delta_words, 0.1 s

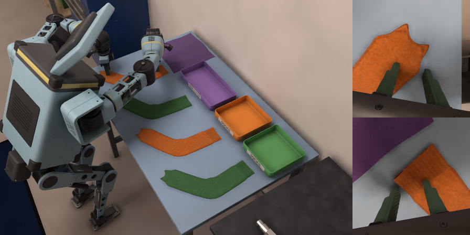R -148 1333 1523, 2 100 -5, 10 -5 -99, 41. L -422 1334 1501, 1 100 -4, -10 4 99, 41. Base. Camera 2167, -2 76 65, 100 3 0

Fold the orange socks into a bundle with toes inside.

R down 4 near 1 tipaway 0 L down 7 near 1 tipnear 1 B500500500
